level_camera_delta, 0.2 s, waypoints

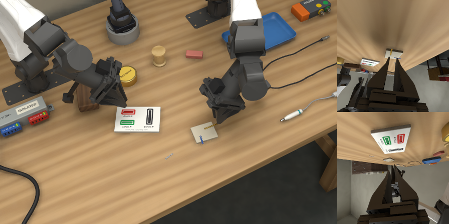R -164 941 685, 80 59 -5, 1 8 100, 16. L 81 990 662, -54 80 -26, 36 -6 -93, 17. Camera 1033, -4 82 57, 100 5 0

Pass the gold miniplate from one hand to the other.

R500500500500500500500 L500503501500499500500
